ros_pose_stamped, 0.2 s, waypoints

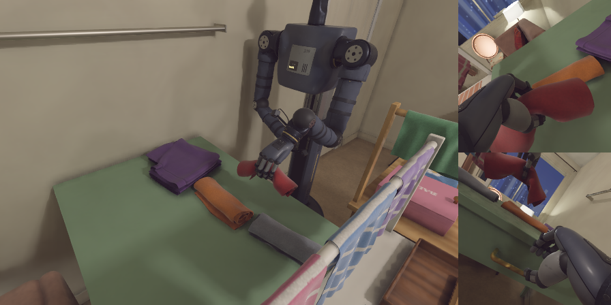R 356 81 773, 66 10 -75, 75 0 66, 32, tips 15 24 124, 21 71 125, 4 72 125, -13 72 122, -27 74 109. L 547 215 948, 7 -14 -99, -100 0 -7, 25, tips 16 -28 125, 21 -68 126, 4 -67 126, -13 -62 121, -28 -64 110. Base. Camera 1091 647 1441, -56 -64 -53, -76 65 3
right_pose: {position: {x: 0.3565, y: 0.0813, z: 0.7730}, orientation: {x: 0.649, y: 0.672, z: 0.283, w: 0.217}}
right_gripper: {position: 0.0320}
right_thumb: {thumb_x: 0.0152, thumb_y: 0.0241, thumb_z: 0.1241}
right_index: {index_x: 0.0207, index_y: 0.0706, index_z: 0.1253}
right_middle: {middle_x: 0.0041, middle_y: 0.0717, middle_z: 0.1253}
right_ring: {ring_x: -0.0126, ring_y: 0.0720, ring_z: 0.1220}
right_little: {little_x: -0.0275, little_y: 0.0739, little_z: 0.1093}
left_pose: {position: {x: 0.5467, y: 0.2154, z: 0.9478}, orientation: {x: 0.702, y: -0.708, z: 0.075, w: 0.026}}
left_gripper: {position: 0.0249}
left_thumb: {thumb_x: 0.0162, thumb_y: -0.0277, thumb_z: 0.1249}
left_index: {index_x: 0.0207, index_y: -0.0678, index_z: 0.1256}
left_middle: {middle_x: 0.0039, middle_y: -0.0675, middle_z: 0.1257}
left_ring: {ring_x: -0.0127, ring_y: -0.0623, ring_z: 0.1214}
left_little: {little_x: -0.0278, little_y: -0.0639, little_z: 0.1095}
base: {forward: 0.0000, left: 0.0000, turn_left: 0.000}

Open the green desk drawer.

right_pose: {position: {x: 0.3551, y: 0.0820, z: 0.7663}, orientation: {x: 0.640, y: 0.669, z: 0.299, w: 0.230}}
right_gripper: {position: 0.0330}
right_thumb: {thumb_x: 0.0153, thumb_y: 0.0225, thumb_z: 0.1242}
right_index: {index_x: 0.0207, index_y: 0.0703, index_z: 0.1253}
right_middle: {middle_x: 0.0041, middle_y: 0.0709, middle_z: 0.1253}
right_ring: {ring_x: -0.0126, ring_y: 0.0721, ring_z: 0.1221}
right_little: {little_x: -0.0274, little_y: 0.0733, little_z: 0.1094}
left_pose: {position: {x: 0.5468, y: 0.2154, z: 0.9478}, orientation: {x: 0.702, y: -0.708, z: 0.075, w: 0.026}}
left_gripper: {position: 0.0214}
left_thumb: {thumb_x: 0.0155, thumb_y: -0.0311, thumb_z: 0.1236}
left_index: {index_x: 0.0208, index_y: -0.0663, index_z: 0.1253}
left_middle: {middle_x: 0.0040, middle_y: -0.0667, middle_z: 0.1250}
left_ring: {ring_x: -0.0127, ring_y: -0.0615, ring_z: 0.1212}
left_little: {little_x: -0.0278, little_y: -0.0638, little_z: 0.1095}
base: {forward: -0.0001, left: 0.0000, turn_left: 0.000}
